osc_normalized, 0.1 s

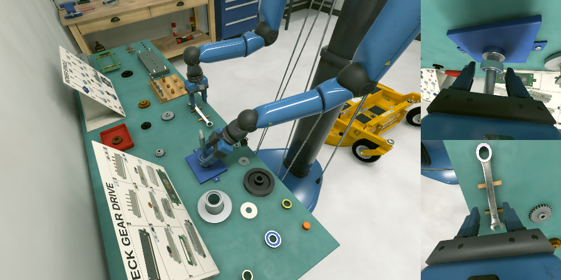R 421 -279 77, 0 0 -100, 100 1 0, 50. L 546 2 59, 64 -30 -71, 42 91 0, 64. Base. Camera 720 439 673, -28 -60 -75, -87 49 -7

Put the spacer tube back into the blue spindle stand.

[0.000, 0.000, 0.000, 0.000, 0.000, 0.000, -0.07, -0.019, 0.012, 0.032, 0.000, 0.000, 0.000, -0.37, 0.000, 0.000, 0.000]
